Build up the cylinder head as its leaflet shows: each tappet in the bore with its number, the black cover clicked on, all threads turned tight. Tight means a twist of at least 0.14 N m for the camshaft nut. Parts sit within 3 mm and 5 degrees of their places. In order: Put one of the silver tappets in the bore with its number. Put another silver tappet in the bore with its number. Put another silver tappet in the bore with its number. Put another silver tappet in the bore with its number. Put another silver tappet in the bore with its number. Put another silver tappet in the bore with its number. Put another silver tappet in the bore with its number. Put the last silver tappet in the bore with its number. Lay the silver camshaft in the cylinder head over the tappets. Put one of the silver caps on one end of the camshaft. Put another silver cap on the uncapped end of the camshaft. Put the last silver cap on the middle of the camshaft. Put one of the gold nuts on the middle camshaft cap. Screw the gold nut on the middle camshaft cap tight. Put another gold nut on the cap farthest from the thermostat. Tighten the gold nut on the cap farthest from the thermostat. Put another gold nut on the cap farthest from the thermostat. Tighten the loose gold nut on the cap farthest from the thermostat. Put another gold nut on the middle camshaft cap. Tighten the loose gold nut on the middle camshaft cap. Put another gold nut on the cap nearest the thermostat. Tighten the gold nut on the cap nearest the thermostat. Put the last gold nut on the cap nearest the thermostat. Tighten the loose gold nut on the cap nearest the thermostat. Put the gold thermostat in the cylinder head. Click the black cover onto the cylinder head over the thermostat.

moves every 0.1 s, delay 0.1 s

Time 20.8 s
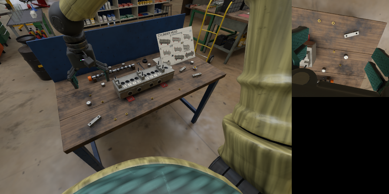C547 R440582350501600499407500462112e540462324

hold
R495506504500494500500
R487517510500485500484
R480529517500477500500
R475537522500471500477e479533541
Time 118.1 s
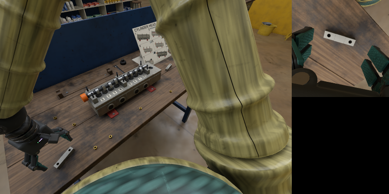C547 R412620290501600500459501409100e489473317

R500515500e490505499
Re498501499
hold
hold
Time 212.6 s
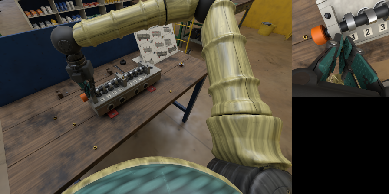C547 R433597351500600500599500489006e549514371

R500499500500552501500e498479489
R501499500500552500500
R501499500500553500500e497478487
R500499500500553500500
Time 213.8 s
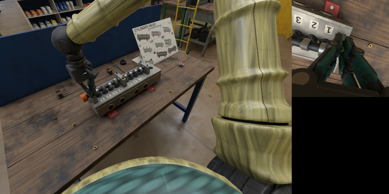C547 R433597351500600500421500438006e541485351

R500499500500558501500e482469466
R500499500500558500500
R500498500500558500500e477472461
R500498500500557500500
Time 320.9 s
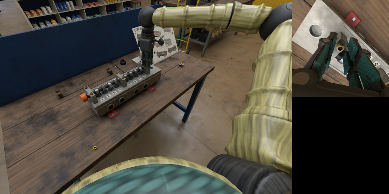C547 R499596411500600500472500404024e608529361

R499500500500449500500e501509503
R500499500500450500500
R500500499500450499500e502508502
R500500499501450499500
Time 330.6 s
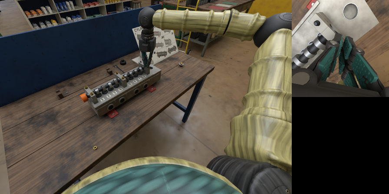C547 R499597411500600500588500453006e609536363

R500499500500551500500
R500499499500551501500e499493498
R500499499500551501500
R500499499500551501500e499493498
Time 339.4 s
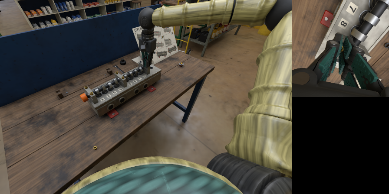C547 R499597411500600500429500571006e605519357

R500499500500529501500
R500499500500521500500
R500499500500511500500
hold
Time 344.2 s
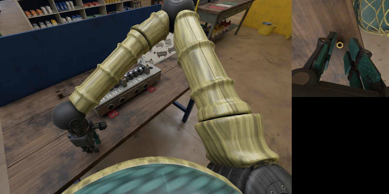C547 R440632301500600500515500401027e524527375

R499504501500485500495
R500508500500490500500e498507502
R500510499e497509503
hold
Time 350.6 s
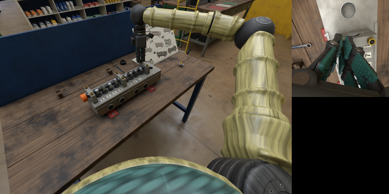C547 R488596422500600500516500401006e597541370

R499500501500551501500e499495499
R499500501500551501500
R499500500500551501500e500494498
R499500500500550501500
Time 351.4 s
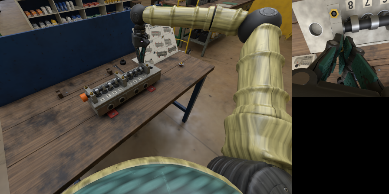C547 R488596422500600500402500481006e596535369

R499500500501551501500e500493498
R499500500500550501500
R499500501500550501500e499493498
R499500501501551501500
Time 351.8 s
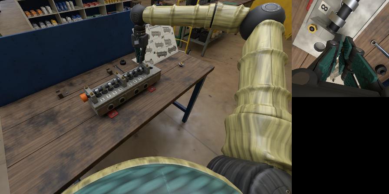C547 R488596422500600500422500562006e595531368

R499500501501551501500e499492497
R499500501500550501500
R499500501500541501500e499494498
R499500500501528501518
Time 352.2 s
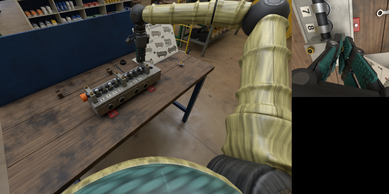C547 R488596422500600500482500598006e595527367

R499500501500515500500
R499500500500506500500
hold
R500499499500499500500
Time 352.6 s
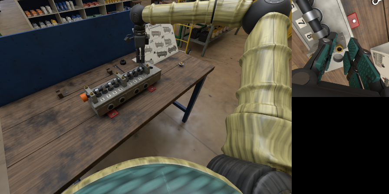C547 R488596422500600500496500600024e594526366

R500499500500484500500e503506501
R500499500500462500500
R500500500500451500500e503510503
R500500499500448500500e504512503
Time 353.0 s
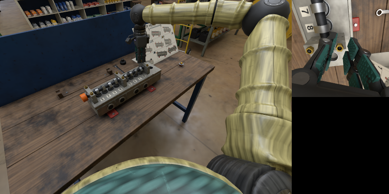C547 R488596422500600500460500591024e595527366

R499500499501448500500
R499500500501448499500e501509503
R499499499500449499500
R500500499500450499500e501509503
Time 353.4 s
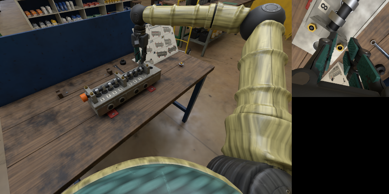C547 R488596422500600500404500528024e596532368

R500499500500450500500
R500500500500450500500e502509502
R499499500500450499500
R499500499500450499500e500510503
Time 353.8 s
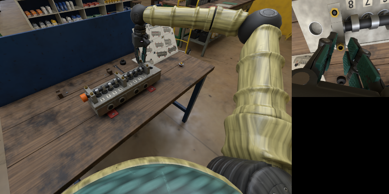C547 R488596423500600500412500453024e596536369

R499499499500450500500
R500500500500450500500e501508502
R500500500501450500500
R500500499501450499500e500507502
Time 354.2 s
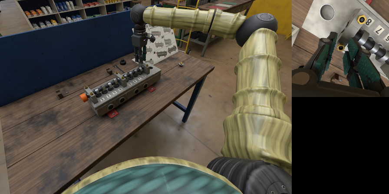C547 R488596423499600500468499405024e597539370

R499499499500450499500
R499500500500450499500e500507502
R499500500500450500500
R500500499500450500500e501506501
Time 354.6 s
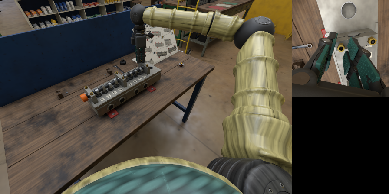C547 R488596422500600499542499409024e597542370

R500499499501449500500
R500500499501450499500e500508502
R499499500500450499500
R499500500500451499500e499507502
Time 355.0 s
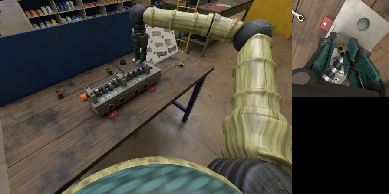C547 R488596422500600500593500464024e597545371

R499499500500450500500
R500500499500450500500e501506501
R500499499500450499500
R500500499500458499500e500504501
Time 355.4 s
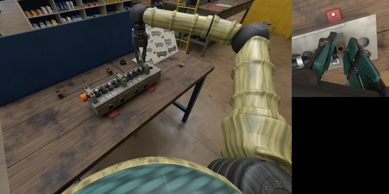C547 R488596422500600500593500538024e597547371

R499499500500477500500
hold
hold
hold
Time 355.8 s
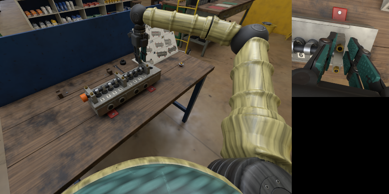C547 R488596423500600500583500556024e597547372

R500500499500500500476
hold
hold
hold
hold
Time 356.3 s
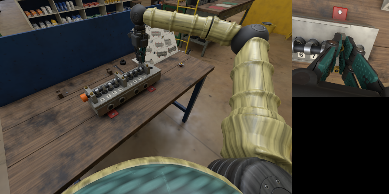C547 R488596422500600500583500556007e597548372

hold
R499499500500509500500
R499500500501529500500
R499500500501544501500e500496499
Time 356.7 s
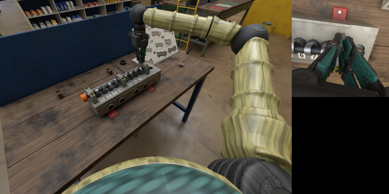C547 R488596422500600500586500551006e597547372

R499500500500550501500
R499500500500551501500e500496499
R499500500500551500500
R499500500500550500500e500496499
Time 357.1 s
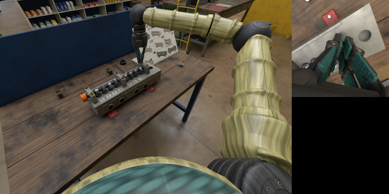C547 R488596422500600500598500482006e597545371

R499500500500551501500
R499500500500551501500e500496499
R499500500500551500500
R499500500500551500500e500496499
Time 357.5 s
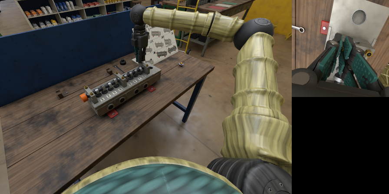C547 R488596422500600500558500418006e597542371

R499500500501551501500
R499500500500551501500e500493498
R500500500500551501500e500494498
R499500500500551501500e501495498
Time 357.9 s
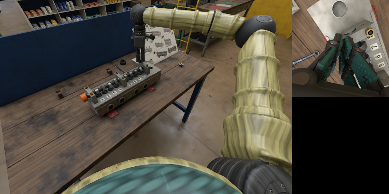C547 R488596422500600500475500403006e597539370

R499500500500551501500
R499500500500551501500e500493498
R499500500500551501500e500496499
R500500500500551501500
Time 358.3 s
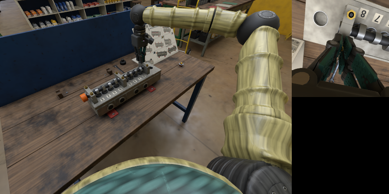C547 R488596422500600500414500448006e596536369

R500500500500551501500e500493498
R500500500500551501500
R499500500500551501500e500492497
R499500500500551501500e499494498
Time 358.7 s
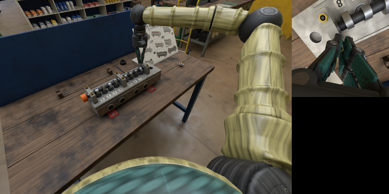C547 R488596422500600500403500523006e596532368

R499500500500552501500
R500500500500551501500e500492497
R500500499500551501500e500494498
R500500499500550501500
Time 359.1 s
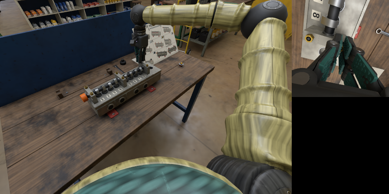C547 R488596422500600500439500579006e596530367

R500500499500539501500e499493498
R499500499500525500518
R499500499500512500500
hold
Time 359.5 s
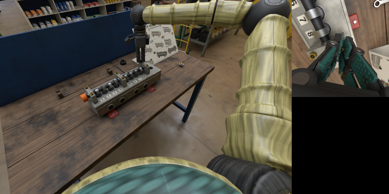C547 R488596422500600500493500600006e595527366

hold
hold
hold
R500500500
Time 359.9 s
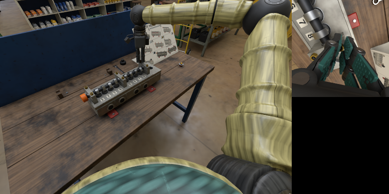C547 R488596422500600500495500600016e595526366

hold
R500499500500498500500
R500499500500481500500e502506501
R499499499500460500500
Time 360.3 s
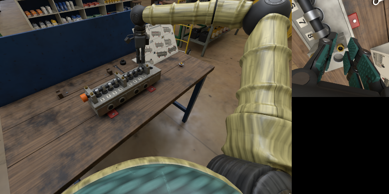C547 R488597422500600500494500600024e595526366

R499500499500449500500e503511503
R500500500500447500500
R500500500500448499500e502510503
R499500500501449499500
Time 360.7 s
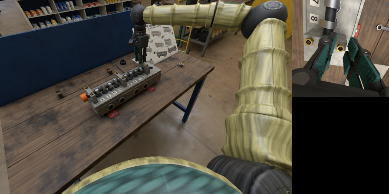C547 R489596422500600499425500566024e596531368

R499500499501450500500e501510503
R500499499500450500500
R500500500500450499500e500509503
R499499500500450499500
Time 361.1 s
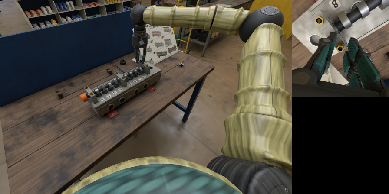C547 R488596422500600500400500505024e597534368

R499500499500450499500e501508502
R500499499500450500500
R500500500500450500500e501508502
R499500500501450500500
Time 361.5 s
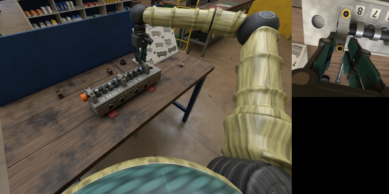C547 R488596422500600499424500435024e597537369

R499500500501451499500e501508502
R500499499500450499500
R500500499500450499500e500507502
R499500500500450500500
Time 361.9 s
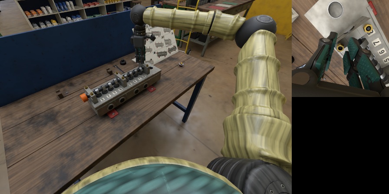C547 R489596422500600500499500400024e597541370

R499500500500450500500e501506501
R499499499500450499500e500508502
R500500499501450499500
R499500500500450500500e501506501
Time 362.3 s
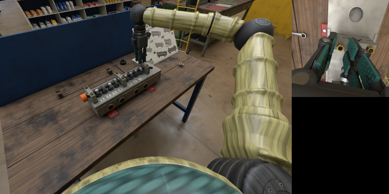C547 R488596422500600500561500421024e597543371

R500499500500450500500
R500500500500450499500e501506501
R499500499500450499500
R499500499500450500500e500505501
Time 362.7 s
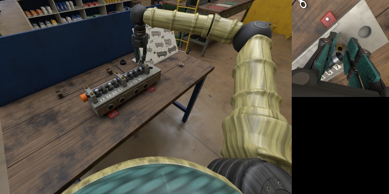C547 R488596422500600500600500494024e597546371

R500499499500450500500e501507501
R500500500500461500500
R500500500500481500500
hold
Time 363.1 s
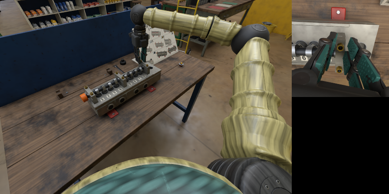C547 R488596422500600500586500552024e598548371

hold
hold
R499500500500500500476
hold
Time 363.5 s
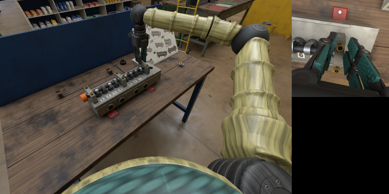C547 R488596422500600500583500555024e598547371

hold
hold
R500499499501512500500
R500499499501533500500e500496499
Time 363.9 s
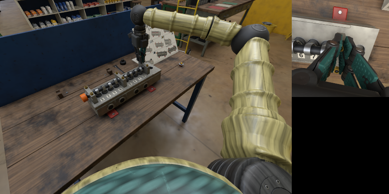C547 R488596422500600500584500554006e598548371

R500499500500547500500e499498500
R500499500500550500500
R499499500500551500500e499494499
R500499499500551501500
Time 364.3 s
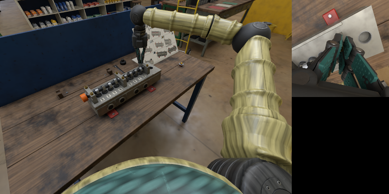C547 R488596422500600500599500488006e598546371

R500499499500551501500e500495499
R500499499500551500500
R500499499500551500500e499495499
R500499499500551500500
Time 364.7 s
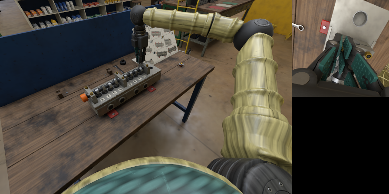C547 R488597422501600500563500422006e597543371

R500499499500551501500e500496499
R500499499500551501500
R500499499500551501500e499494499
R500499499500550501500
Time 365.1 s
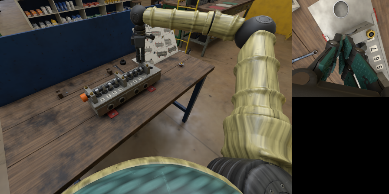C547 R488597422501600500490500401006e597541370

R500499499500551501500e500494498
R500499499500551501500
R500499499500551501500e500494498
R500499499500551501500
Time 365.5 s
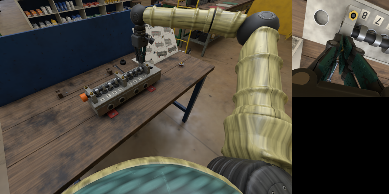C547 R488596422500600500423500436006e597537369

R500499499500551501500e501494498
R500499499500551501500
R500499499500551501500e500494498
R500499499500551501500
